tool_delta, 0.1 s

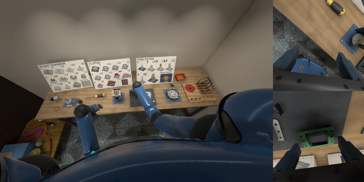R -9 817 524, -6 93 36, -99 0 -16, 94. L -325 689 258, -11 93 36, 80 -13 58, 94. Base. Camera 864, 0 84 54, 100 0 0

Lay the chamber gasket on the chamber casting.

R504500508500500499500 L500500500 B500500500
